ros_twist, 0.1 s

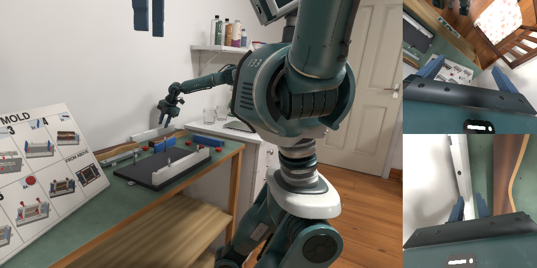R 473 -622 909, 32 -18 -93, -86 36 -37, 28. L 332 252 1308, 0 0 -100, 0 100 0, 110. Base. Camera 223 721 1262, 3 -96 -28, -100 -4 4

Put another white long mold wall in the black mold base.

right_twist: {linear: {x: 0.015, y: -0.043, z: -0.016}, angular: {x: 0.10, y: -0.07, z: -0.26}}
right_gripper: {position: 0.028}
left_twist: {linear: {x: 0.000, y: 0.000, z: 0.000}, angular: {x: 0.00, y: 0.00, z: 0.00}}
left_gripper: {position: 0.110}
cmd_vel: {linear: {x: 0.000, y: 0.000}, angular: {z: 0.00}}
